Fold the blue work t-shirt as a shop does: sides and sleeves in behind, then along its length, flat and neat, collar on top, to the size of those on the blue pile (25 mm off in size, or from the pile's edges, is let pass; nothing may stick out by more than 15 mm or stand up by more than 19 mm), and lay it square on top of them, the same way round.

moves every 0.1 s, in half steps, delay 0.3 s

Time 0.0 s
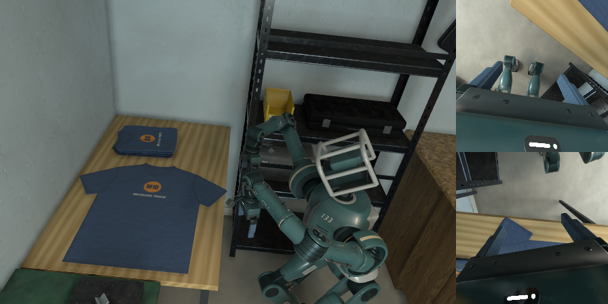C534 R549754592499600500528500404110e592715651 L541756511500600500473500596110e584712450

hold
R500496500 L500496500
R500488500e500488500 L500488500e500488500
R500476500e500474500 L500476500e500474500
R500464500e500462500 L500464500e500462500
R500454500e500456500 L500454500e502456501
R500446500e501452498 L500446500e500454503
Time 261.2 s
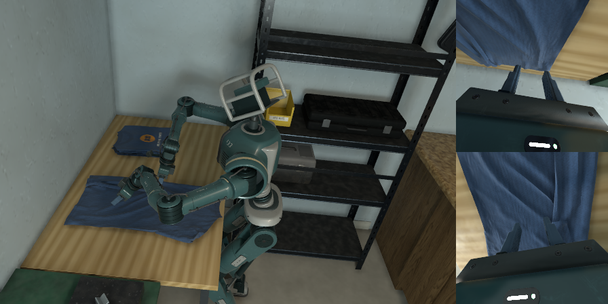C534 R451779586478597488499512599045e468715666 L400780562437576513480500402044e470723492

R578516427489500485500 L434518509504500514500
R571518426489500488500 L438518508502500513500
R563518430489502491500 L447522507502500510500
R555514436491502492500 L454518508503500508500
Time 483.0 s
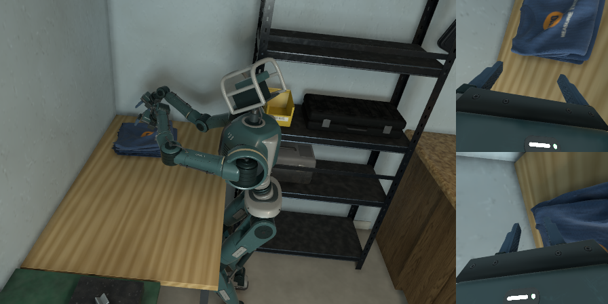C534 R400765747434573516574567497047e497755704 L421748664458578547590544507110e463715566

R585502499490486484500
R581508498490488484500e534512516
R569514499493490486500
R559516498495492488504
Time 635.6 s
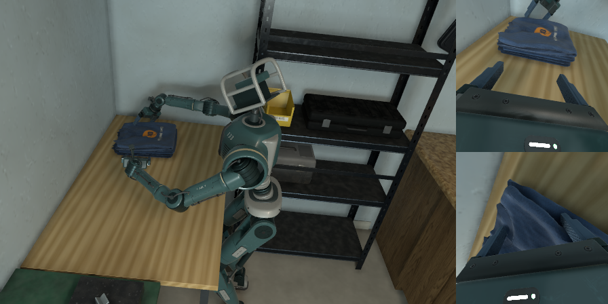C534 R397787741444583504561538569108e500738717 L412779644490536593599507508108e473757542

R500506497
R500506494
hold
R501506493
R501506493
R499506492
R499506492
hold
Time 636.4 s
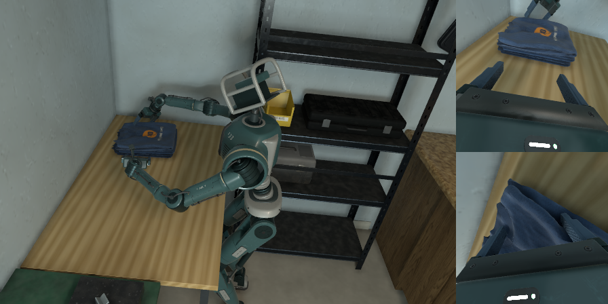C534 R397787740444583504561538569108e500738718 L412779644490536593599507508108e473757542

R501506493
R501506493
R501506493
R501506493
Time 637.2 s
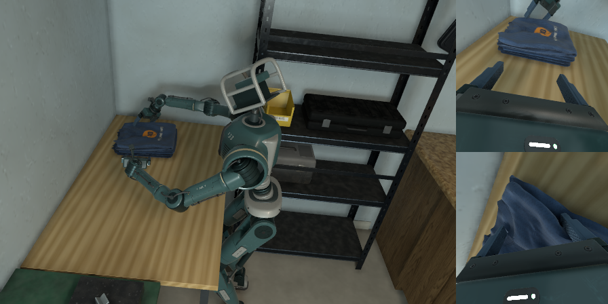C534 R397787739444582504561538569108e501738718 L412779644490536593599507508108e473757542

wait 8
R500504497
R500502497
R500498497
R498492499
R500488503
R502488510
R503490518
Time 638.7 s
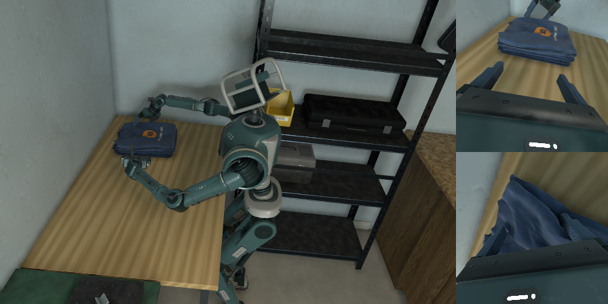C534 R397786739444583504561539569108e501738718 L412779644490536593599507508108e473757542

R502490523
R503492524
R506492524498502499500
R507492522497504497500
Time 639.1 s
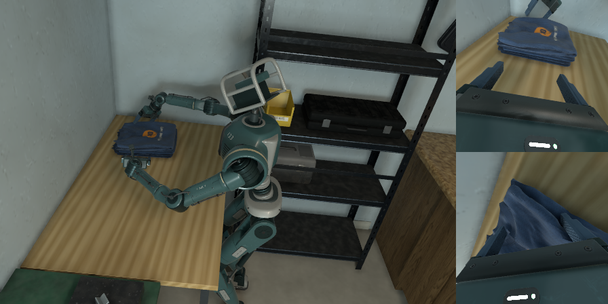C534 R397784742444583503561539569108e500737718 L412779644490536593599507508108e473757542

R509492521495508496500
R510494522494510498500
R515496523493512496500
R516496521491514495500
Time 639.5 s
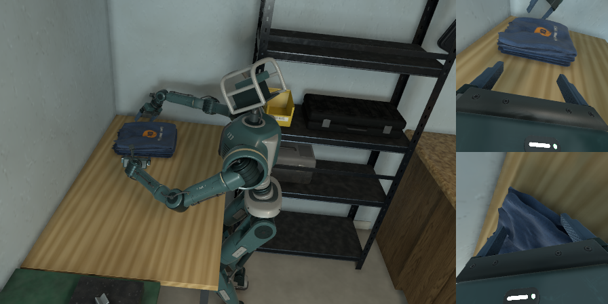C534 R399782746445584503564540566108e499735718 L412779644490536593599507508108e473757542

R517496517492514493500
R518498516492514493500
R520500514492516493500
R522500511491516492500
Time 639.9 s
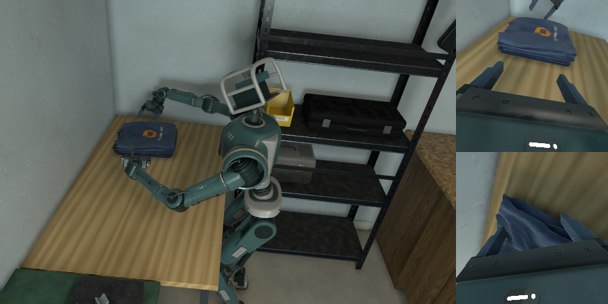C534 R402781751449586503572541556108e499734718 L412779644490536593599507508108e473757542

R522500508491514492500
R525502508492514493500
R526502507492514493500e517494514
R526502507492514493500
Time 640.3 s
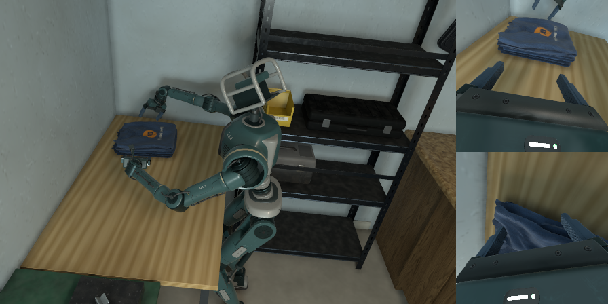C534 R407781753454589503580540545108e500733719 L412779644490536593599507508108e473757542

R524502502495510496500
R523504498497506497500
R518506497
R512508495
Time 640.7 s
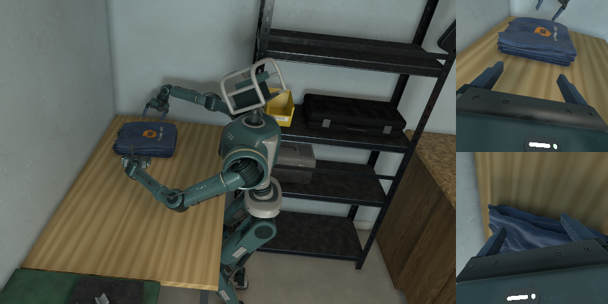C534 R412782754457590503585539536108e504732722 L412779644490536593599507508108e473757542

R510508495
R505506497
hold
R501502498
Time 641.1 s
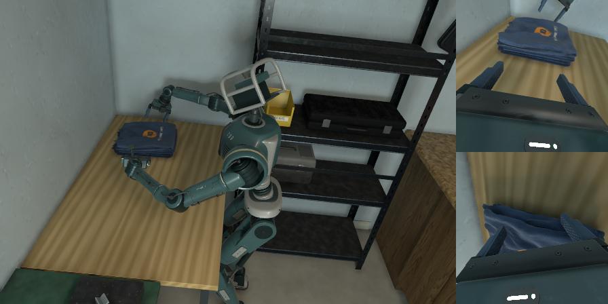C534 R415783754458591503585539536108e508733724 L412779644490536593599507508108e473757542

hold
hold
R498500499
R498502499498502499500
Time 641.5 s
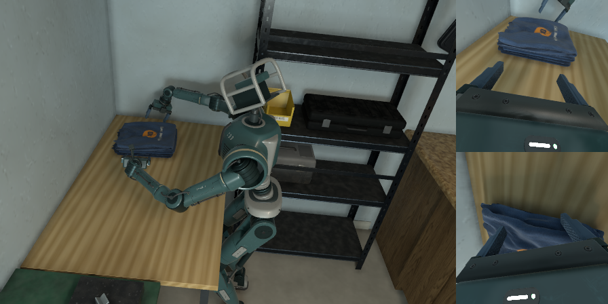C534 R415784753458591503585539536108e508733724 L412779644490536593599507508108e473757542

R498502496
R498504493498504499500
R499506492497506497500
R498506490496506499500
R498506490496506499500
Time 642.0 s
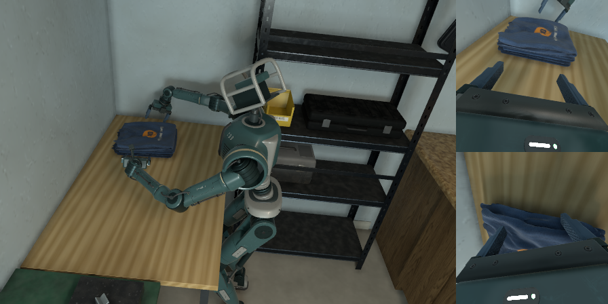C534 R415784753458591502586538534108e508733724 L412779644490536593599507508108e473757542

R498506490496506499500
R498506490497506497500
R499506492497506497500
R499508492
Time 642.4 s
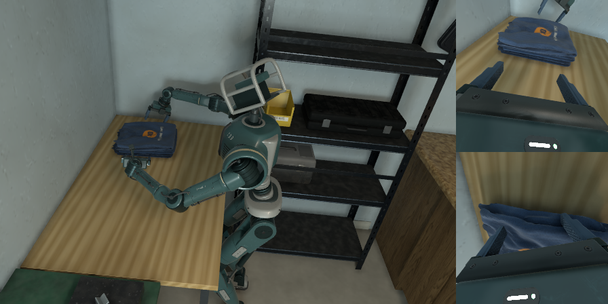C534 R414785751460591501588538529108e507734724 L412779644490536593599507508108e473757542

R500510494
R500508497
R500506497
R500506497
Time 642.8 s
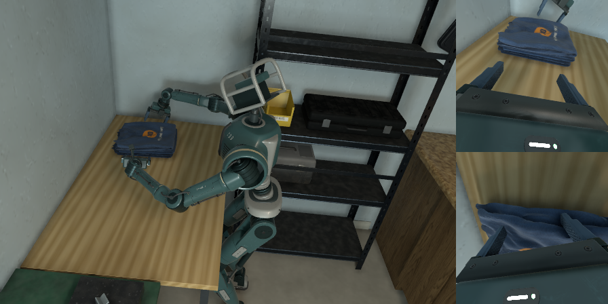C534 R414787749461592501589538526108e507735723 L412779644490536593599507508108e473757542

R500506500
hold
hold
hold
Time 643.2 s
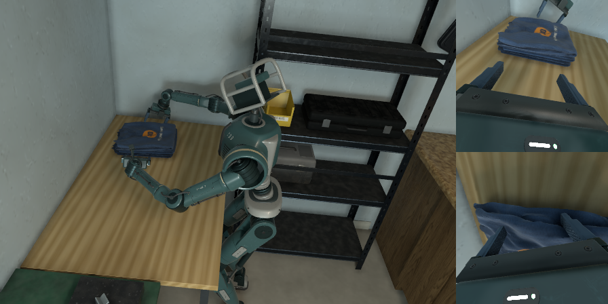C534 R414788749461592501589538526108e507735723 L412779644490536593599507508108e473757542

hold
R500504497
hold
R500504497
R500504494
hold
R501506493
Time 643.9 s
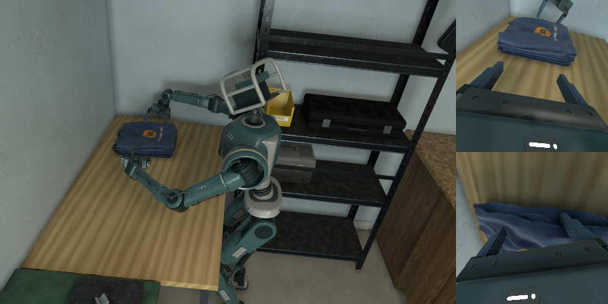C534 R414788749461592502589537526108e507735723 L412779644490536593599507508108e473757542

R501506493
R501504493
R500504494
R500504494
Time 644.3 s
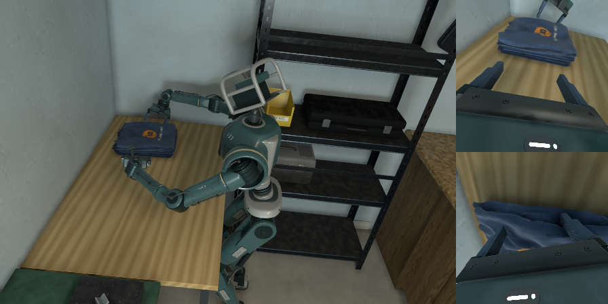C534 R414788748461592502589537526108e507735723 L412779644490536593599507508108e473757542

R500504494
hold
R500504497
R500504497
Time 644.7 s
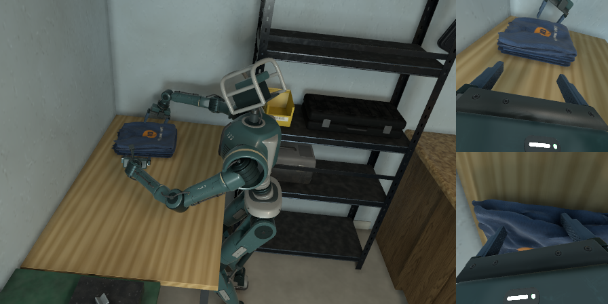C534 R414788747461592502589537526108e508735724 L412779644490536593599507508108e473757542

hold
R500504497
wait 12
R498502499
R498498499
R498494499
R499488502
R500484506
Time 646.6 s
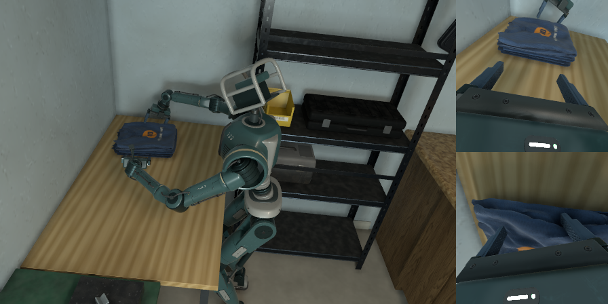C534 R414788746461592502589537526108e508735724 L412779644490536593599507508108e473757542

R499484510
R498484511
R495482512
R495480506
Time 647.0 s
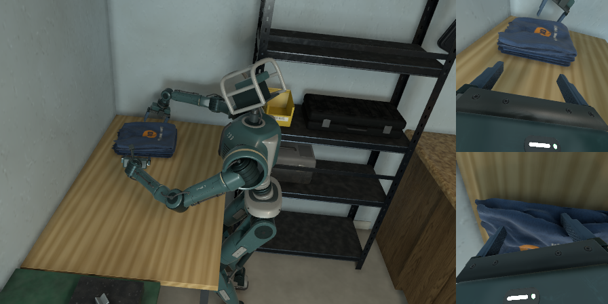C534 R414785747461592501589538526108e508734724 L412779644490536593599507508108e473757542

R496480502498502499500
R496480499
R494480498498502499497
R492484491498502496500
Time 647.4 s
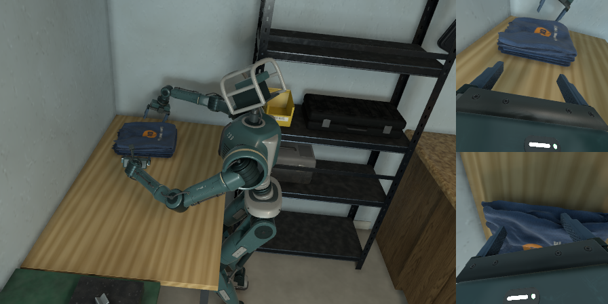C534 R413781748461592501589538525108e506733723 L412779644490536593599507508108e473757542

R490490487497504495500
R492498482497504495497
R494500482498504496495
R497500479500504497500
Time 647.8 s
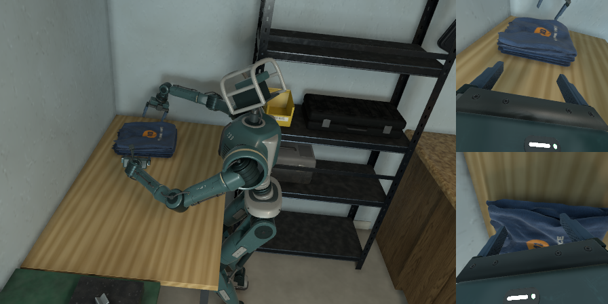C534 R411778746464593500591535522102e503731722 L412779644490536593599507508108e473757542

R495500478500504497500
R494502479498502496500
R494502479497502497500
R496504480
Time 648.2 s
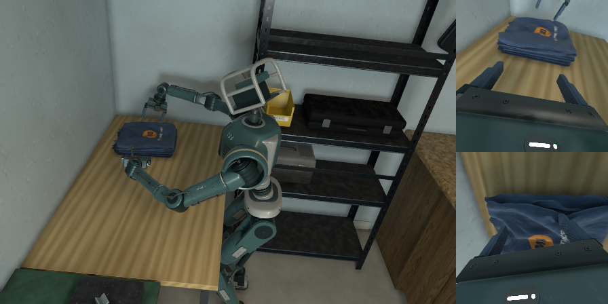C534 R411778742466594500592533520100e502731721 L412779644490536593599507508108e473757542

R497508482
R497512485
R499516489
R498516493
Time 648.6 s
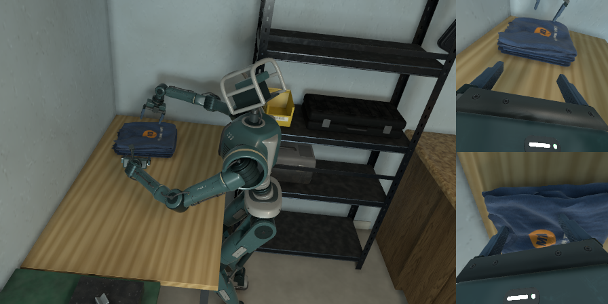C534 R410778738467594500593533519100e501732720 L412779644490536593599507508108e473757542

R498514496
R500512497
R501508498
R500504500
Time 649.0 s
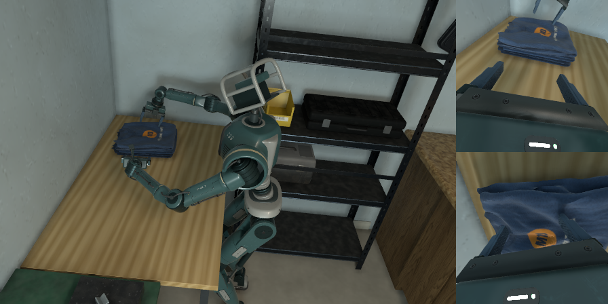C534 R409781737467594500593533519100e501733720 L412779644490536593599507508108e473757542

R499504502
R500506503
R500508503
R500508506
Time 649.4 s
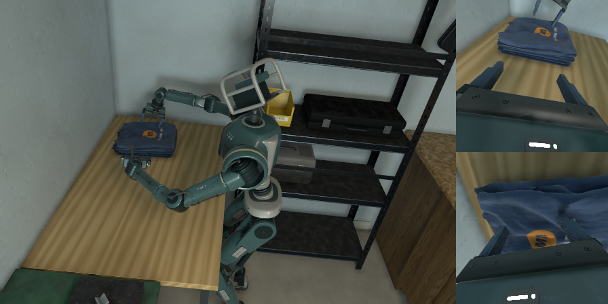C534 R409783737467594500593533519100e501734720 L412779644490536593599507508108e473757542

R499508507
R499506510
R500504513
R498502514
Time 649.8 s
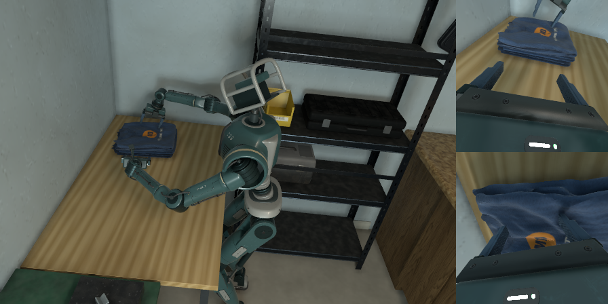C534 R409785738467594500593533519100e501734719 L412779644490536593599507508108e473757542

R498500514
R498500514
R501500514
R500502513
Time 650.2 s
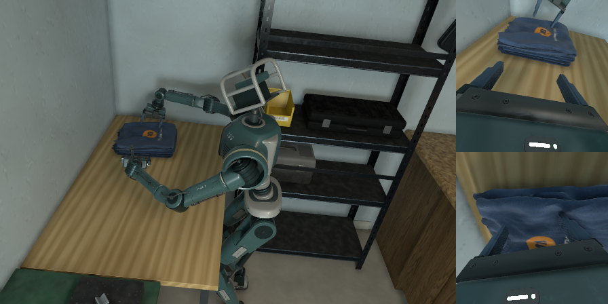C534 R409785740467594500593533519100e500734719 L412779644490536593599507508108e473757542

R500502516
R498500514
R498500514
R500500513
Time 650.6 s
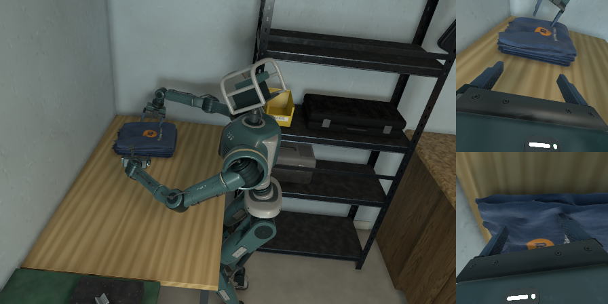C534 R409785743467594500593533519100e498734718 L412779644490536593599507508108e473757542

R500502513
R501502511
R499500510
R499500507
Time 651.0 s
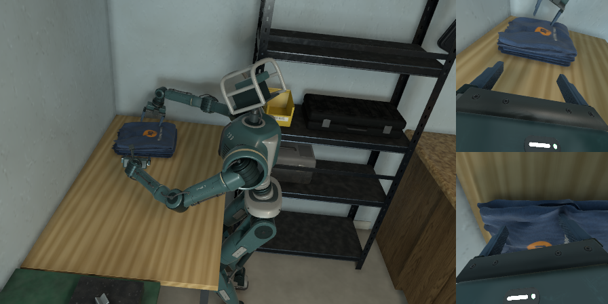C534 R409785746467594500593533519100e496733717 L412779644490536593599507508108e473757542

R499500504
hold
R500500503
hold
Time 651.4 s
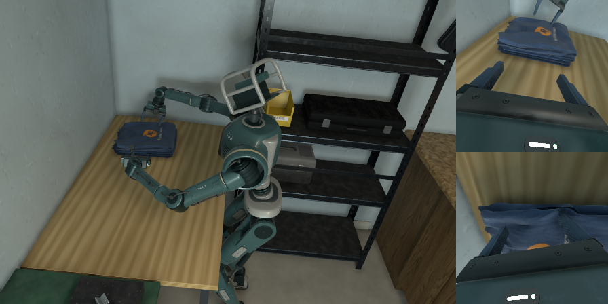C534 R409786748467594500593533519100e495732716 L412779644490536593599507508108e473757542

hold
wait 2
R500494500
R500488500
R500478500
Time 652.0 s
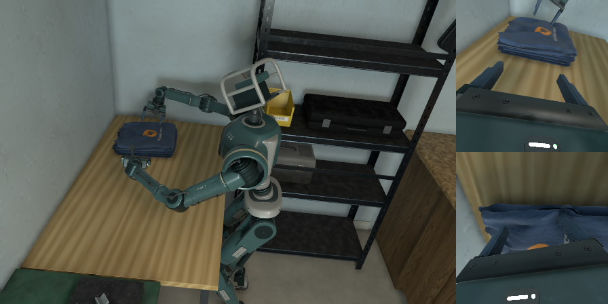C534 R409785748467594500593533519100e495732716 L412779644490536593599507508108e473757542

R500472497
R500464494500502500500
R501460490499506502500
R502458486496510502500e518486516
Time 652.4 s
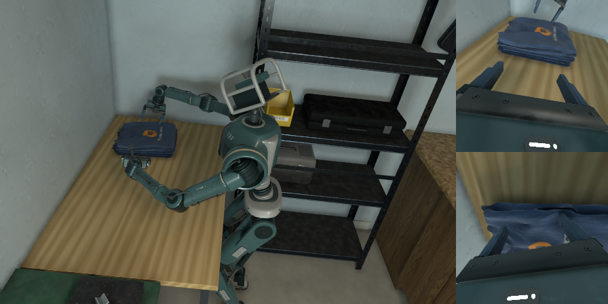C534 R409782748467594500593533519100e496731716 L412779644490536593599507508108e473757542

R503460481495512503500e521486518
R503458479496510505500
R500458479497508503500
R498458480496508502500
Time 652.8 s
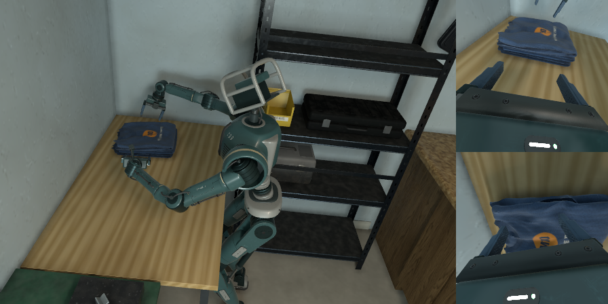C534 R409772744465594500593535511100e499728720 L412779644490536593599507508108e473757542

R494456479
R493456481499504502500
R491456479499502502500
R490458484499502502500
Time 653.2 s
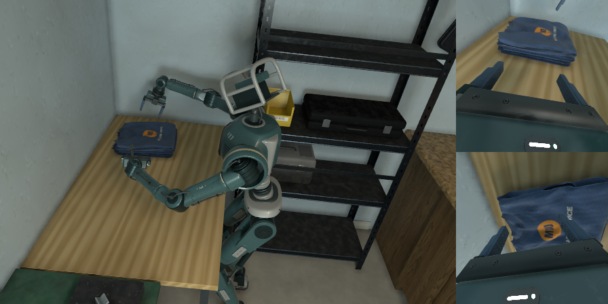C534 R409763740464593500593536506100e501726721 L412779644490536593599507508108e473757542

R489458482
R486460483497500500500
R486462483
R486466485
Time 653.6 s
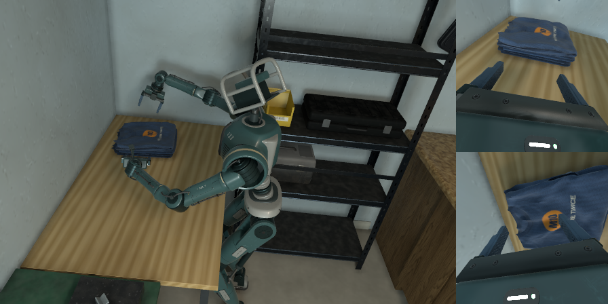C534 R407753736463593499593537505100e499723720 L412779644490536593599507508108e473757542

R488472490
R491480492500498500500
R494486495
hold
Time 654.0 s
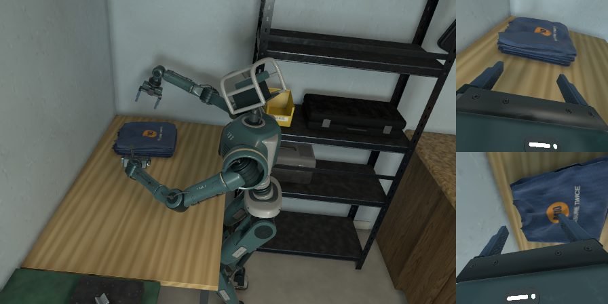C534 R404747733463593498593537504100e495719718 L412779644490536593599507508108e473757542

R498498499
hold
hold
R503504503500500500497
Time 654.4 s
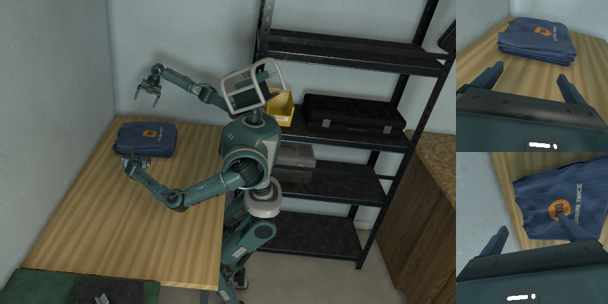C534 R404745733463593498593537505100e494718717 L412779644490536593599507508108e473757542

R509510505500502497500
R516518512500502494495
R522524514501502493491
R525530516501502490500
R528534519500504487496
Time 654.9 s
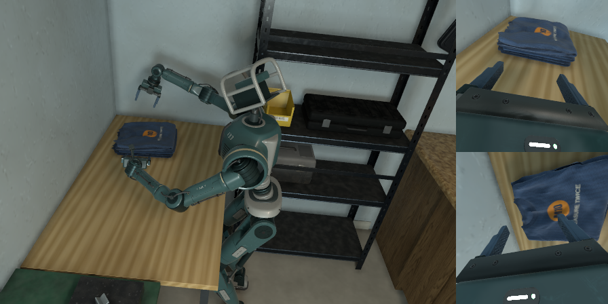C534 R405747734464593498593536504093e494719718 L412779644490536593599507508108e473757542

R528536519500504487500
R531540519500504487495
R531542519499502489500
R530542520499504489497
